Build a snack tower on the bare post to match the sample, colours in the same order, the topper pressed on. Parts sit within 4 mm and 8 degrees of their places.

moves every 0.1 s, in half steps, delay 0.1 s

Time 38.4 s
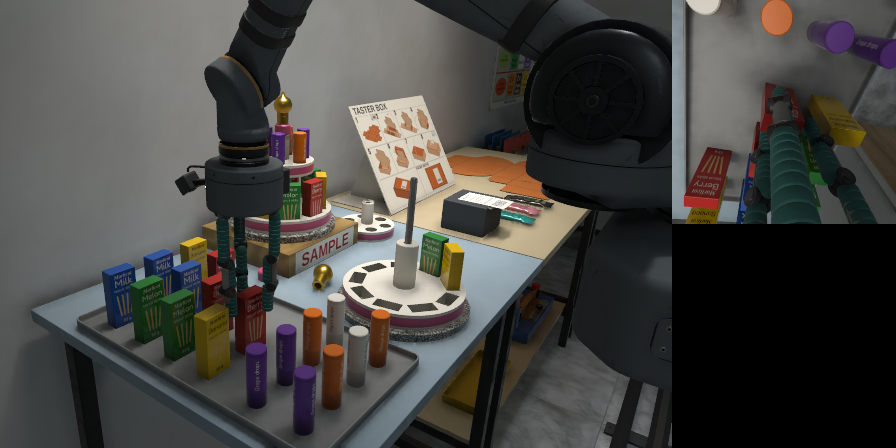C520 R474587411501600499539499408042e505470386

hold
R500500502500500500480
R500500500
hold
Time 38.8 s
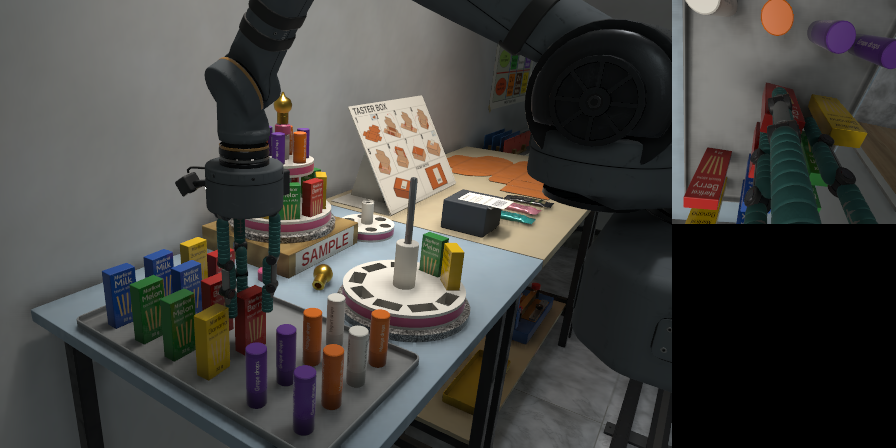C520 R474587412501600499539499408040e505470386

hold
hold
hold
hold
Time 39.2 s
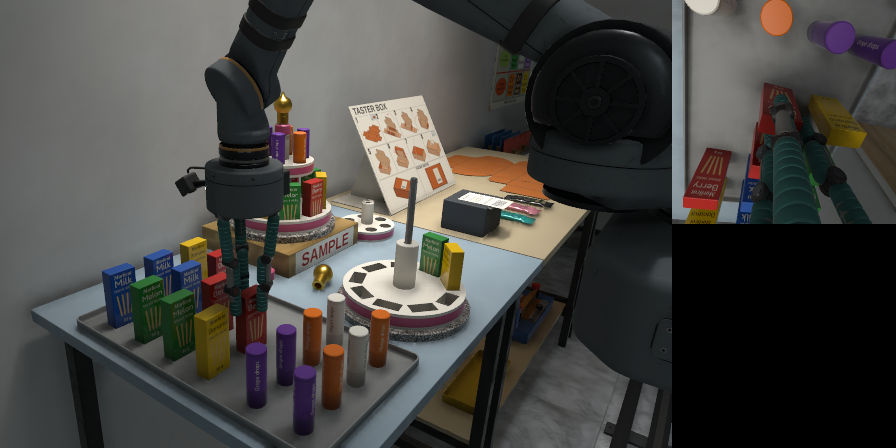C520 R474587411501600499539499408026e505470386

hold
R500476500
R500450500
R506422501
R517408505
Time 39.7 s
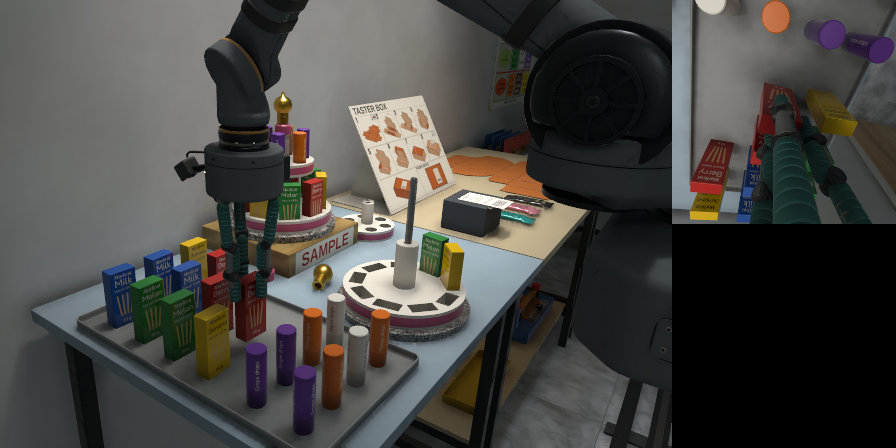C520 R474580411500600500539500408026e507467385

R540412513
R563426523
R584456529498498500500
R598486533
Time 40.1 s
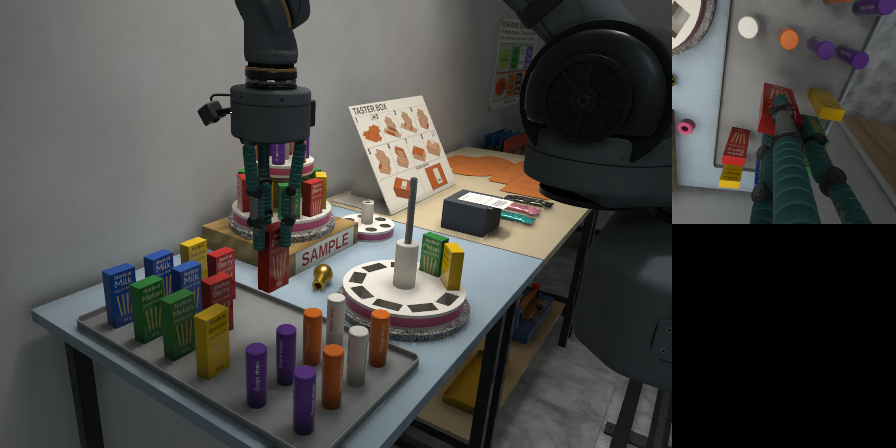C520 R484562415500600500539500408026e517454382

R604504534498498498500
R603512536
R604514534500498498500
R602514534
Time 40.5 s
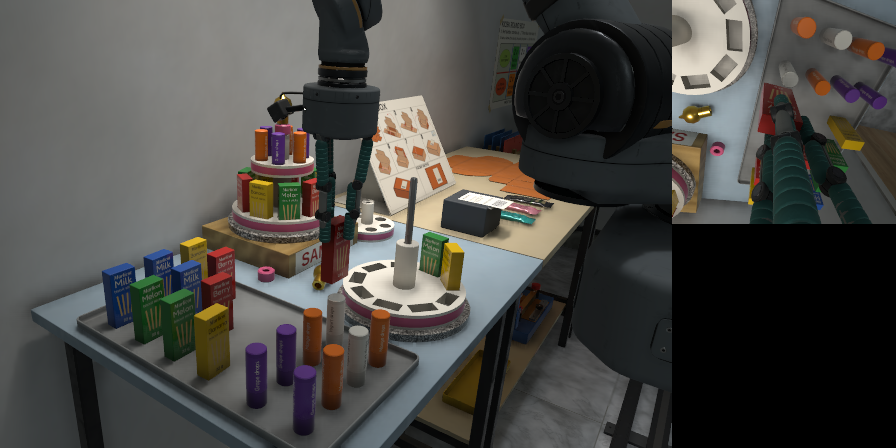C520 R507563422499600499540499409026e529448386

R602514534
R602514534500498498500
R602514534
R600514534
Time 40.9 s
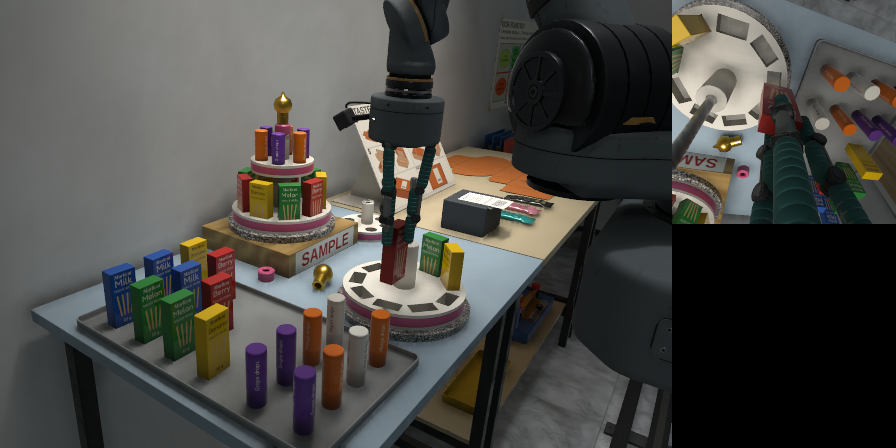C520 R529567429499600499542500409026e540447393

R598520533500498498500
R588526530
R558534518
R525536508
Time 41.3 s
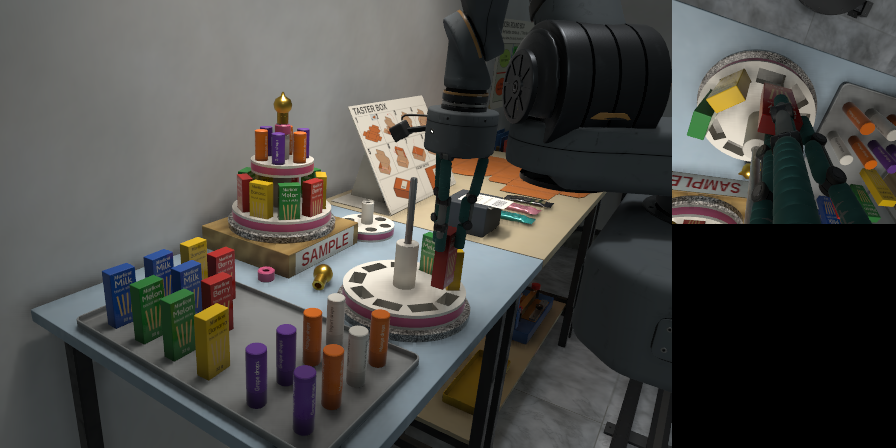C520 R549572436499600499543500410026e550448403

R506524501
hold
hold
R500500500
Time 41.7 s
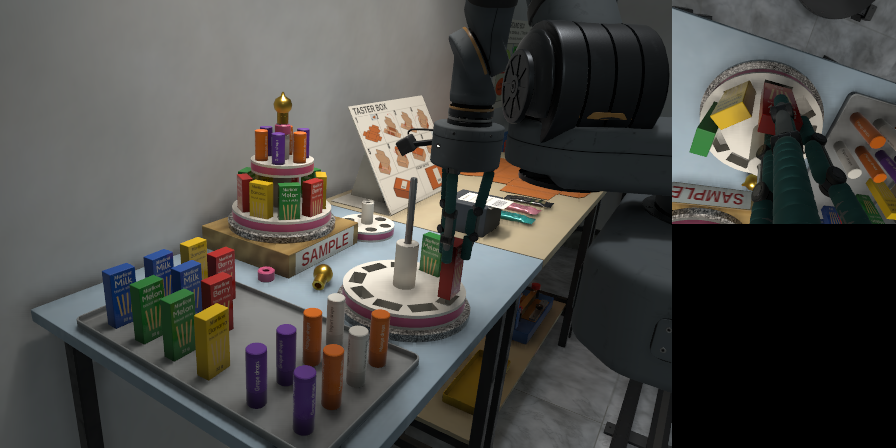C520 R551576436500600499543500410026e552451407

hold
R498506500e498508498
R498508500500502500500
R498510500
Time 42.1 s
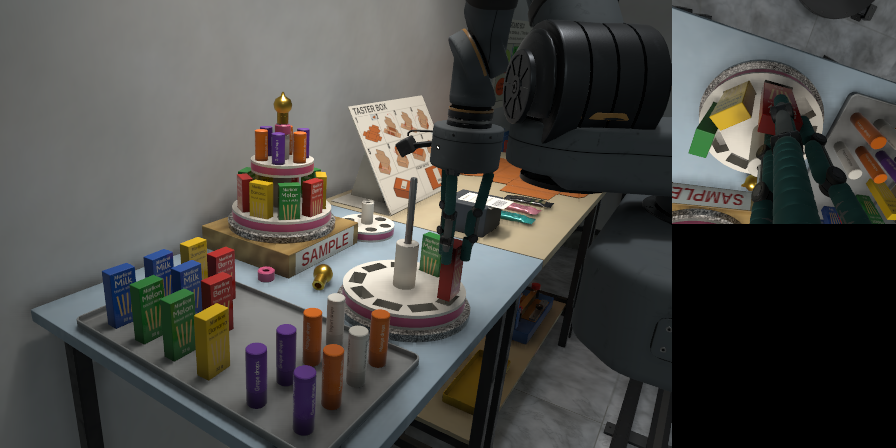C520 R551577436500600499543499410026e552451407

R498510500500502500500
R498512500
R500512500
R500510500
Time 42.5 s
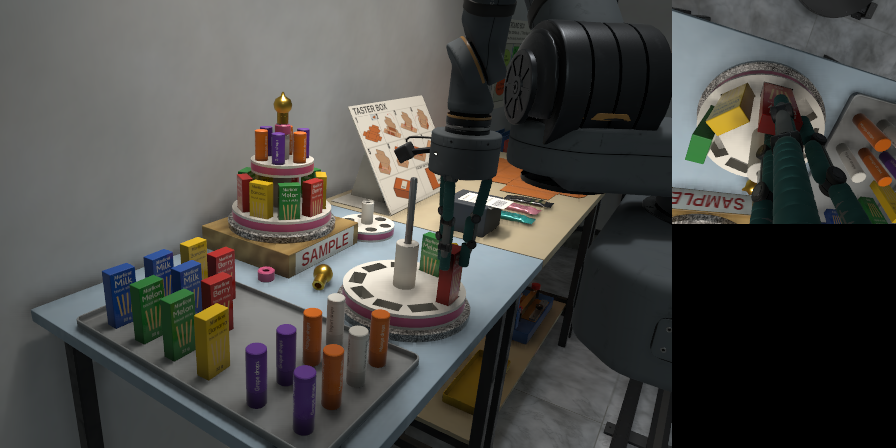C520 R550579436500600499542499409026e551453408

R500510500
R500512500
R500512500
R500510500
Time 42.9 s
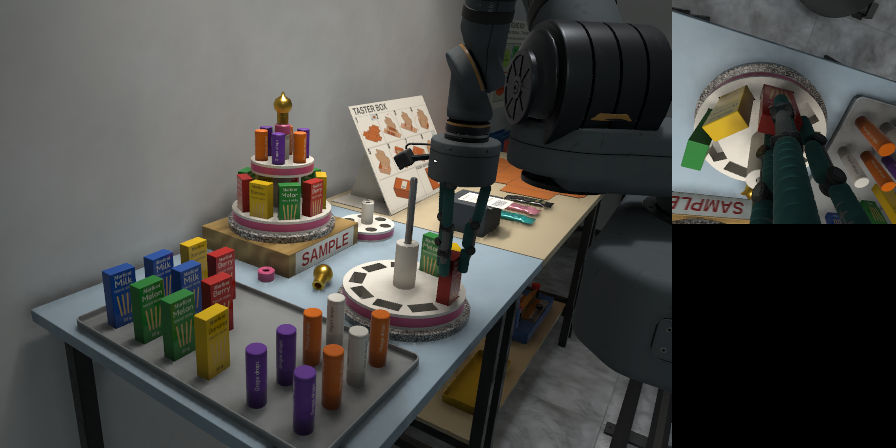C520 R550582436500600499542499409026e551455410

R500510500500500500510
R500508500500500500509
hold
hold
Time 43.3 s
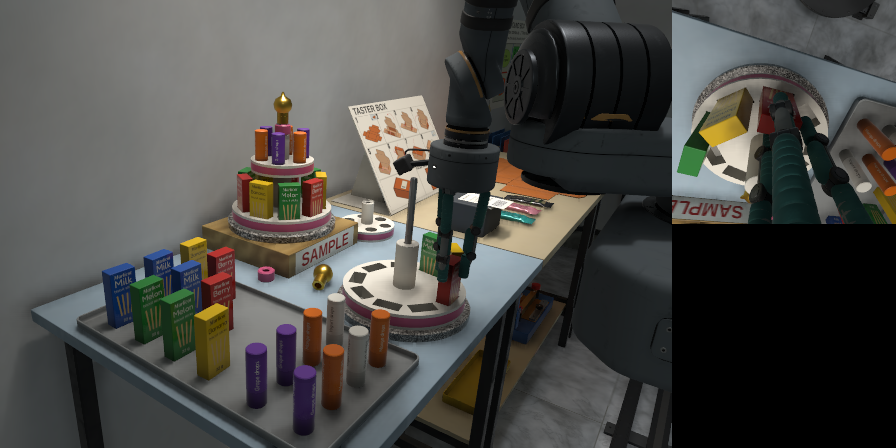C520 R550584436500600499542499409035e551456411

hold
hold
R498476500
R492450499500500500507
R469438489
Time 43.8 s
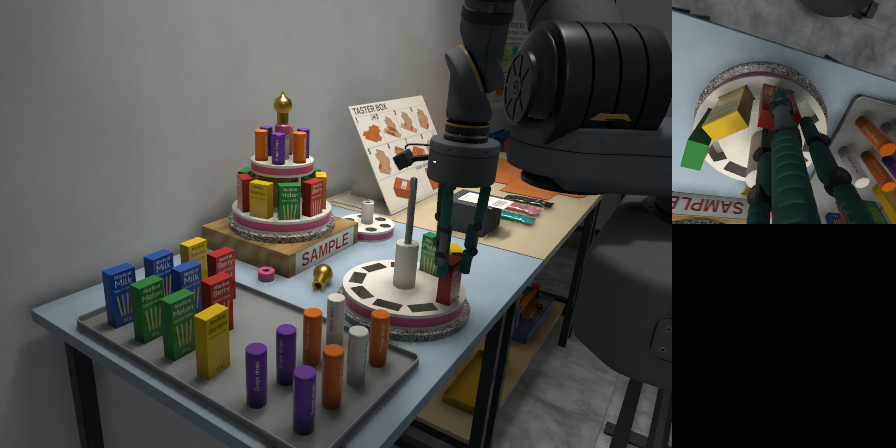C520 R550580436500600499542499409035e551455410

R441444480
R412470481
R395496488
R389508497
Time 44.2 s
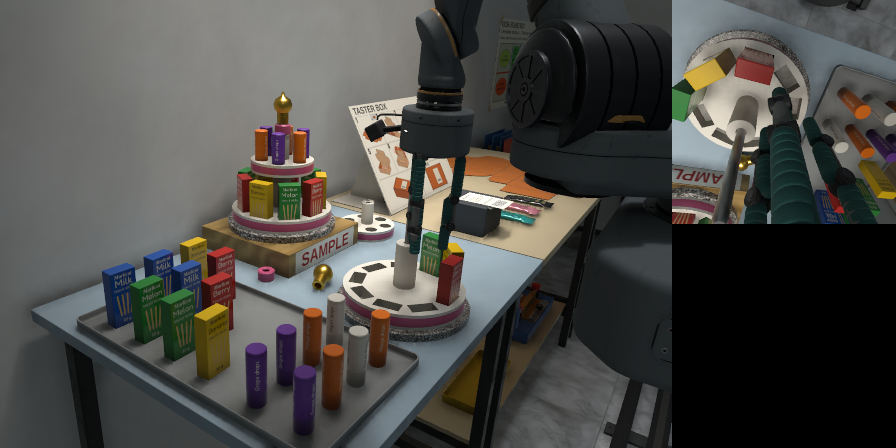C520 R536571433500600499541499409042e545449400

R389506507
R390504513
R392504516
R389504519
